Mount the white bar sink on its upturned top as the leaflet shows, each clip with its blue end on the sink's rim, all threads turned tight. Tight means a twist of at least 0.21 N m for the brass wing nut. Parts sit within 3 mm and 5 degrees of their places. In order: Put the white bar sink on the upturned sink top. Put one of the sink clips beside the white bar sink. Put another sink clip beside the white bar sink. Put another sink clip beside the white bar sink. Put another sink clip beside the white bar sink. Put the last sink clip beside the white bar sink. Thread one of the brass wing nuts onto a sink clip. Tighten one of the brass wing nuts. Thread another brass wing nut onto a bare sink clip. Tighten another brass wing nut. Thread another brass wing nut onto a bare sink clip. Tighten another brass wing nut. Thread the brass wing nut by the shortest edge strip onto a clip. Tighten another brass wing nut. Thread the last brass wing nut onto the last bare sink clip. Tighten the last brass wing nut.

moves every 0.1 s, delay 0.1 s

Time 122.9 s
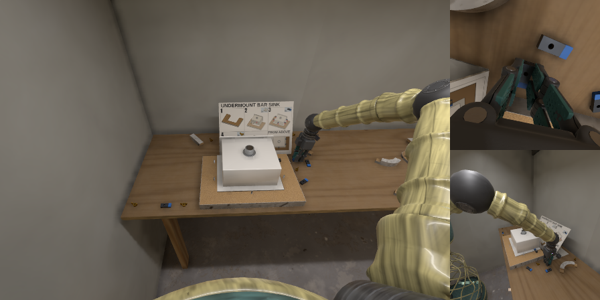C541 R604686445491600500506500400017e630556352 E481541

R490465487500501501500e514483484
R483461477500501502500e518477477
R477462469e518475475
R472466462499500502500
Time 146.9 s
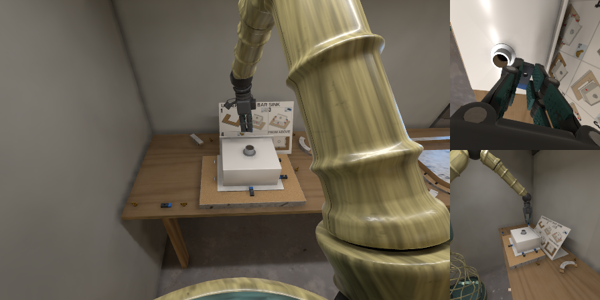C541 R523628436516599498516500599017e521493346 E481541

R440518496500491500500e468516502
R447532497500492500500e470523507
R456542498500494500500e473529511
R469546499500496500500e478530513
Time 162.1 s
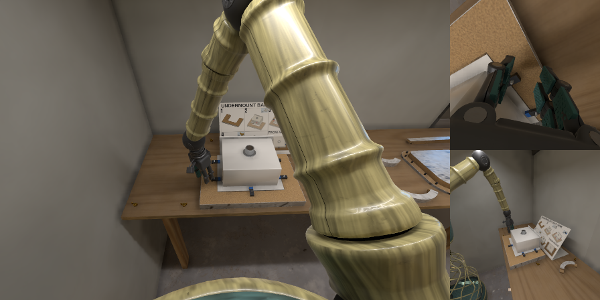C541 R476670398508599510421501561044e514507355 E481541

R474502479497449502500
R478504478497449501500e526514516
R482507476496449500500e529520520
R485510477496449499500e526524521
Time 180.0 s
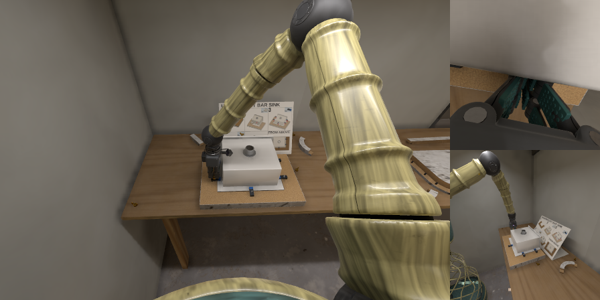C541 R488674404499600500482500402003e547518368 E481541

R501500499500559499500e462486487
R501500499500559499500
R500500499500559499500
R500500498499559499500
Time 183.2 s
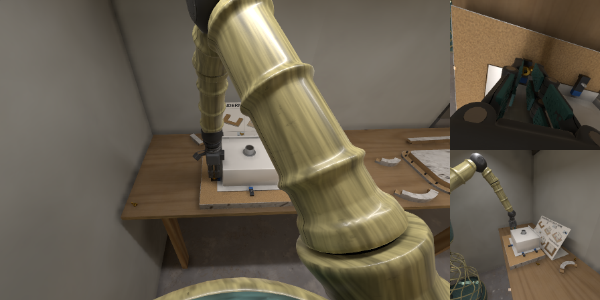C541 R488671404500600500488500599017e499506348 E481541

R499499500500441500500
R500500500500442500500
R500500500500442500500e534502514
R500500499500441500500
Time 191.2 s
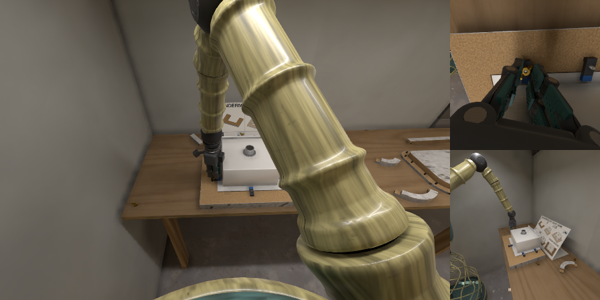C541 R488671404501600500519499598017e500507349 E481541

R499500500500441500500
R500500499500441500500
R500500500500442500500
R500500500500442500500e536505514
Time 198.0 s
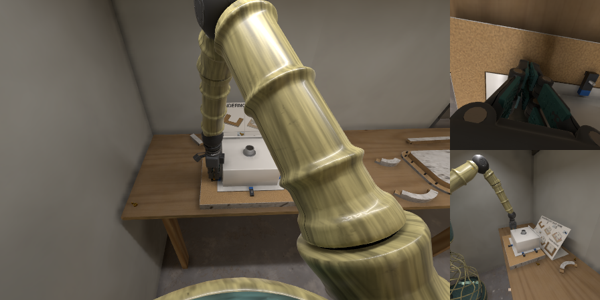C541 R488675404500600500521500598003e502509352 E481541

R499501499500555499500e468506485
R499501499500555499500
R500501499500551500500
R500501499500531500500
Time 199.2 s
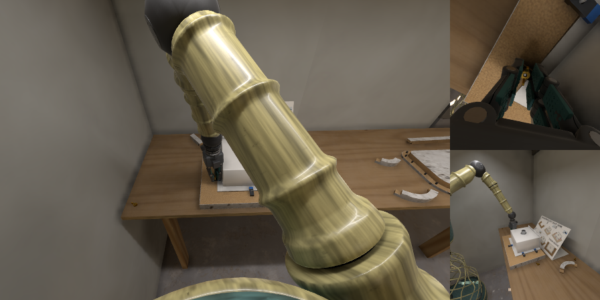C541 R488675404501600500594500535017e484513344 E481541

hold
hold
R500499500
R500492500500498500500
R499486499500494500500
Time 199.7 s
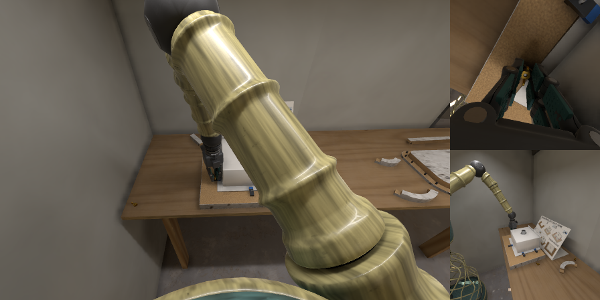C541 R488675404500600500594500535017e484513343 E481541

R497486498500481500500
R495489498500466500500
R489492497500455500500e521488505
R482494495500448500527e521489506
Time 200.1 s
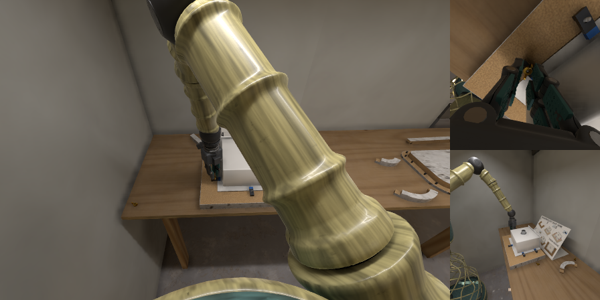C541 R487669404501600500580500560017e488508342 E481541

R476494493500446500500e516492504
R471495491500446500500e512495503
R467497489500446500500e509498504
R463499488500446500500
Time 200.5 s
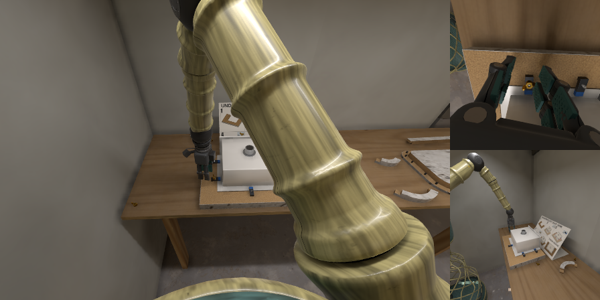C541 R477667401501600500512499599044e494504344 E481541

R460499487500447500500
R457500486499447500500
R454500485499446500500
R452502484500446500500e500510508
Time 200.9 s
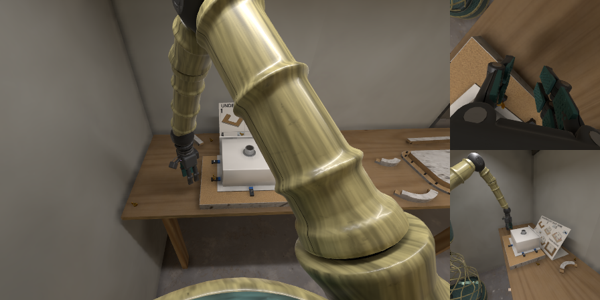C541 R459667395501600500435500576044e495505345 E481541

R449504483500447501500
R448506482499447500500
R447509481500446500500
R446512481500446501500
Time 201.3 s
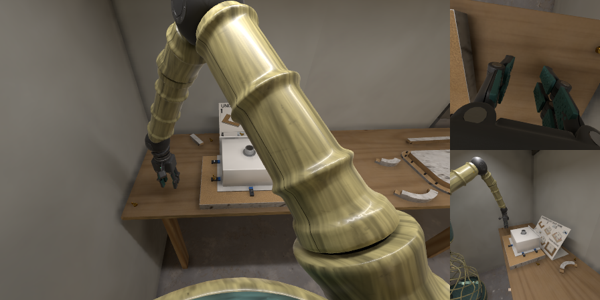C541 R437668388501600500400501503044e493512348 E481541

R446514481500447501500e490533514
R448516483500448500500e488537514
R453517484500452500500e486537511
R459516486500459500500e487534508
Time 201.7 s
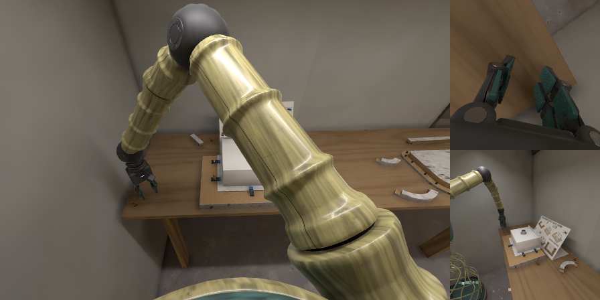C541 R414674380501600500429501429044e487525354 E481541

R469513489500469501500
R479509492500479501500
R490504496500489501500
hold
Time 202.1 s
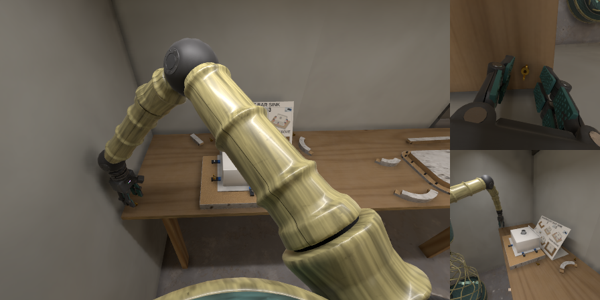C541 R399680375501600500472500404044e483538356 E481541

hold
hold
hold
hold
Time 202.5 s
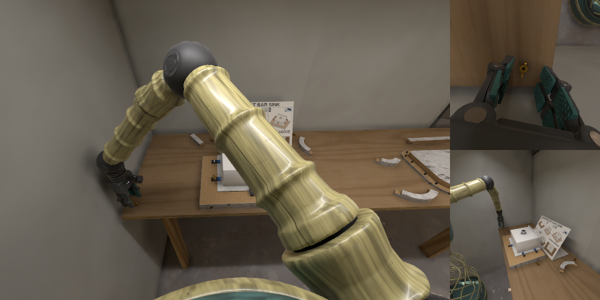C541 R399680375500600500475500403044e483538356 E481541

R500507501500499500481
R499514502500497500500
R499517502
R499515502
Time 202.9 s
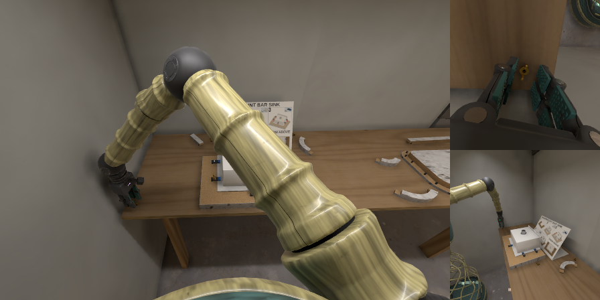C541 R398684376500600500477500403026e482541357 E481541

R500509500
hold
hold
hold
R500500500500500500475
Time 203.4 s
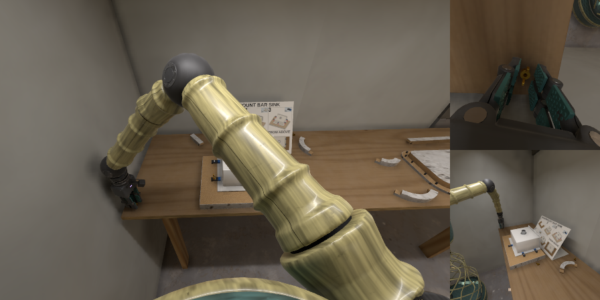C541 R398687376500600500477500403025e481544357 E481541

hold
hold
hold
hold
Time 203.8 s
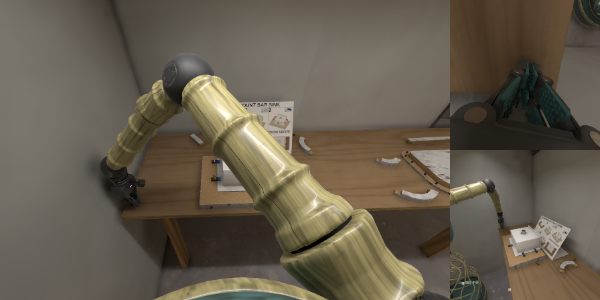C541 R398688376500600500477500403003e481544357 E481541

hold
R500491500500498500500
R502483501500494499500
R512480507500481499500
R524481513500467500500e536494520
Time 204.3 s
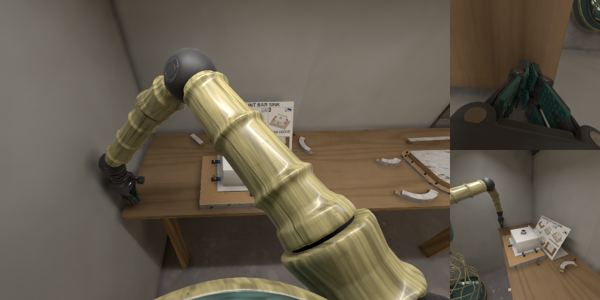C541 R399683376501600500485500401003e482541357 E481541

R535482521499457500500
R544483526499452500500
R549484528499450500500
R551485528500450500500e562501523
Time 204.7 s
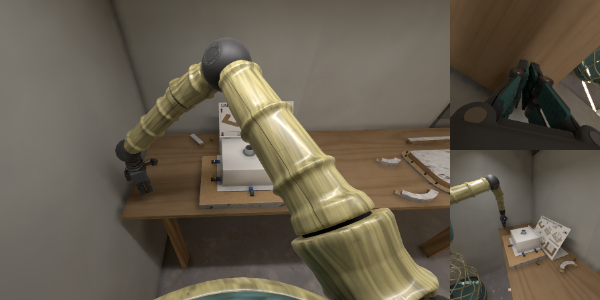C541 R416675386500600500549500413003e502539367 E481541

R552487530500452500500e564506521
R553488532500454499500e564507517
R554489532500457499500
R554490532500460499500
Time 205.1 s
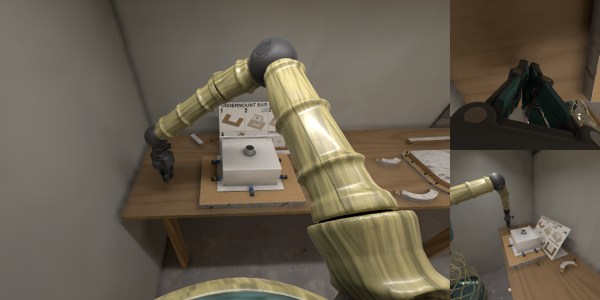C541 R439669399500600500594500467003e530540375 E481541

R553492532500464500500e556508506
R554493533500467500500e554510504
R555495533500469499500e551509501
R554494532500470499500e548507498
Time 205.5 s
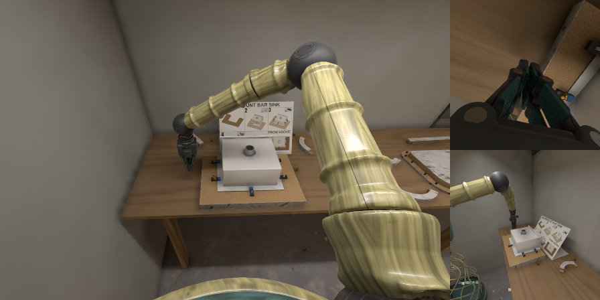C541 R463666414500600500598500520003e555543378 E481541

R549493528500472500500e543505496
R543492524500475500500e537506496
R533494519501481499500e527504496
R522496513501487499500e519504497
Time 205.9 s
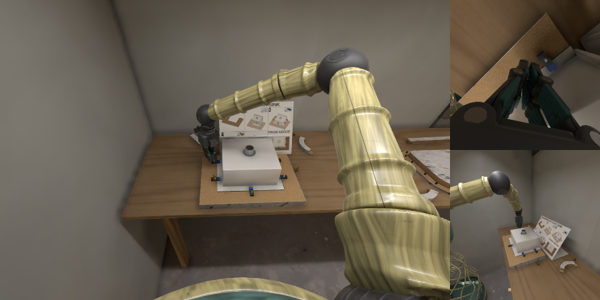C541 R484663425500600500583501556003e575546376 E481541

R511498506500493499500e508503499
R503499502e502501500
Re499499500
hold
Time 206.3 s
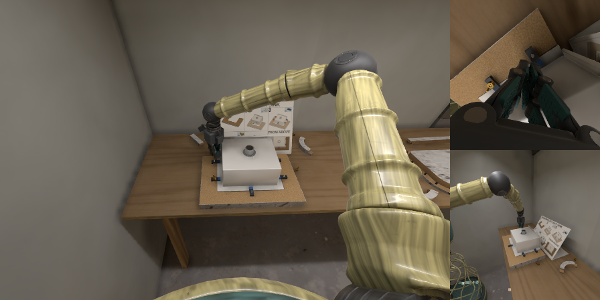C541 R489663428500600500577500564003e580547376 E481541

hold
R498506506
R496513513
R495520514500500501500
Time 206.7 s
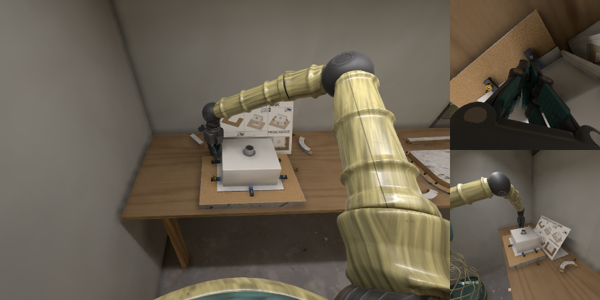C541 R488665430501600500577500564003e579548376 E481541

R497521511
R499515505
hold
hold
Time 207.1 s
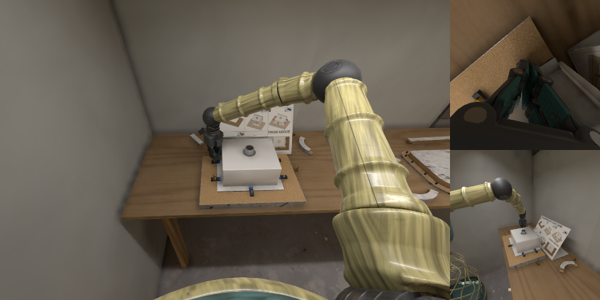C541 R487672434500600500577501564003e575553378 E481541

hold
R500503499500499499500
R500505500
R499505500
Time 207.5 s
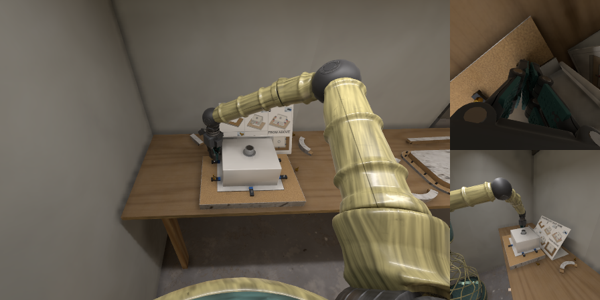C541 R487673434500600500577500564003e575553378 E481541

R499503500
R500503499
R500503499
R499502499
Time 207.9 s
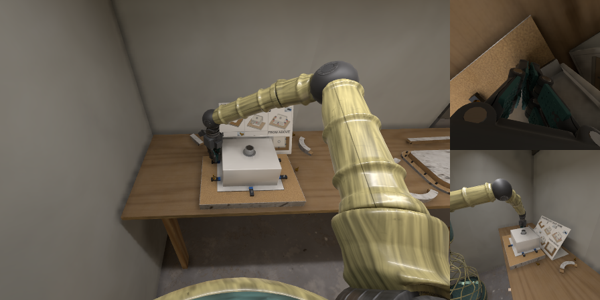C541 R487674434500600500577500564003e574554378 E481541

hold
hold
R499502499500523500500
R499503499500545501500e485483499
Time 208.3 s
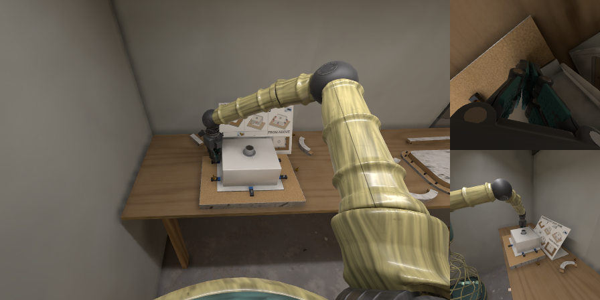C541 R487674434500600500579500561003e574554379 E481541

R499503499500552500500
R499502499500553500500
R499502499500554500500
R500503499500554500500e485487498
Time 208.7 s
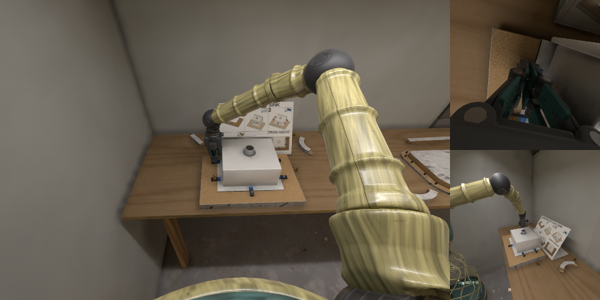C541 R487674434500600500599500487003e568547378 E481541

R500503499499554500500
R500503499499555500500
R500503499499556500500e480486497
R500503499499557500500
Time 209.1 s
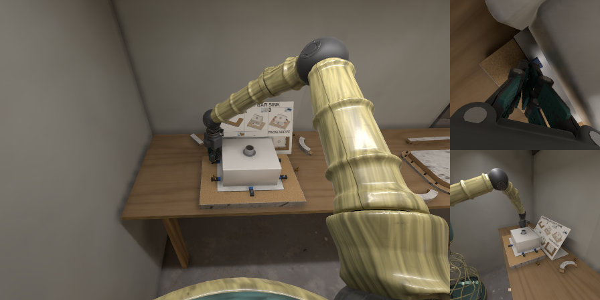C541 R487674434499600500558500418003e561540377 E481541

R500503499499557500500e478486496
R500503499499556499500
R500503499499556499500
R500503499500557500500e473486494
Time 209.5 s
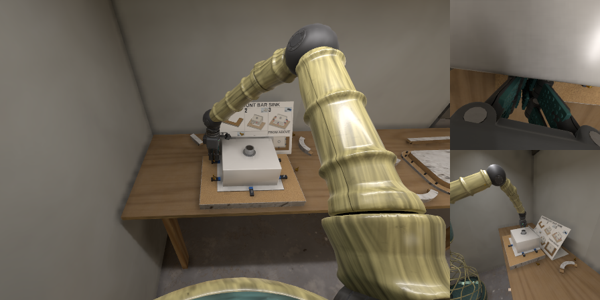C541 R487674434499600500477499403003e551533375 E481541

R500503498500557499500
R500503498499556500500
R500503498499556500500
R500503498499556499500
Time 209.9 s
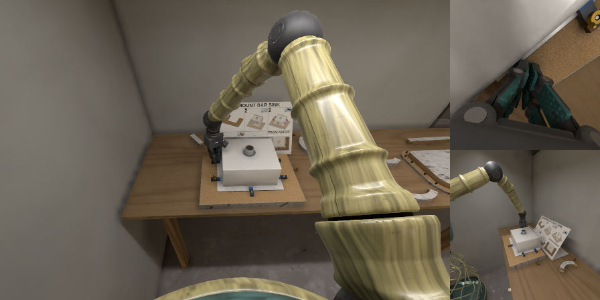C541 R487675434498600500412499453003e539527372 E481541

R500503498499557499500e466493491
R499503498499557500500
R500503498499556500500
R499503498499556500500
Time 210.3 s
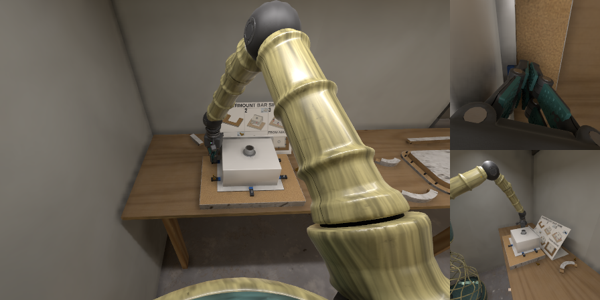C541 R487675434499600501406499535003e525523368 E481541

R499503498499556500500
R499503498499556500500e468501489
R499503498499553500500
R499503498499548500500e477504493
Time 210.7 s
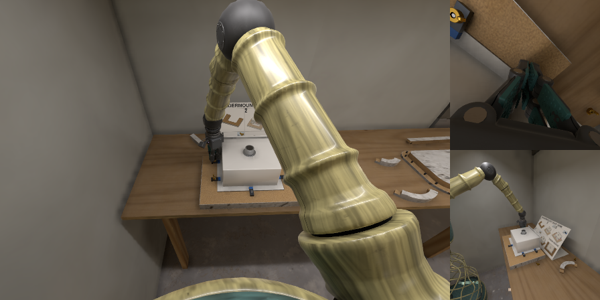C541 R487674434500600501463499593003e511522363 E481541

R499503498499546500500
R499503498500549500500
R499503498500554500500e471506489
R498503498500556500500
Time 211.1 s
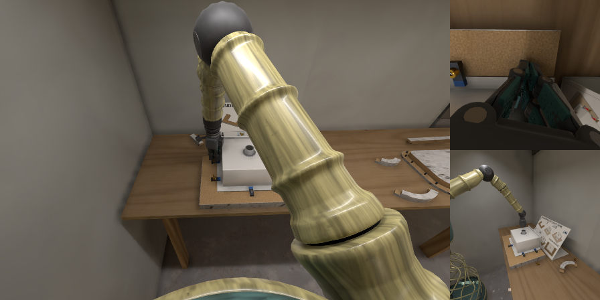C541 R487674434500600501535499594003e499523359 E481541

R499503499499551500500
R499503499499530500500
R499503499500510500500
hold
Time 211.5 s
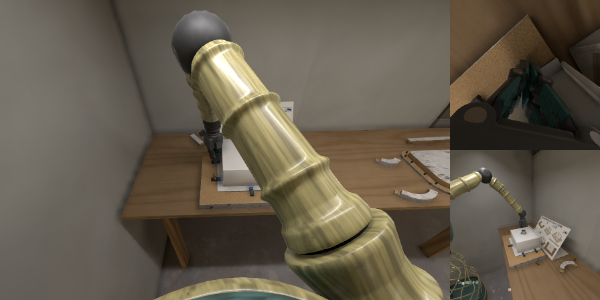C541 R488675434500600500581500559003e490526355 E481541

hold
R499503499500500500511
hold
hold
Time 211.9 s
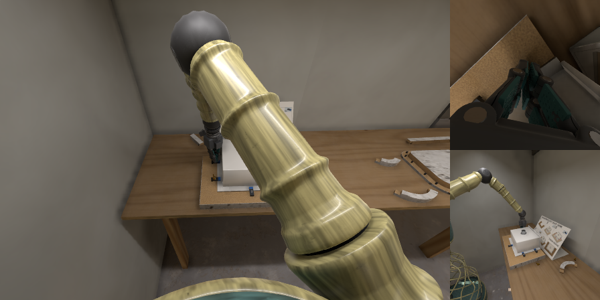C541 R487675434500600500581500559009e489526355 E481541

hold
R500498500
R500489500
R500483500500495500500
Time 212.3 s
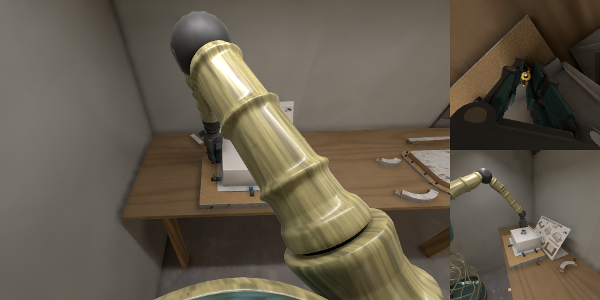C541 R487675434500600500581500559017e489526355 E481541

R500488500500473500500
R500496500500451500500
R501500500500443500500
R501501500500442500500e536494514
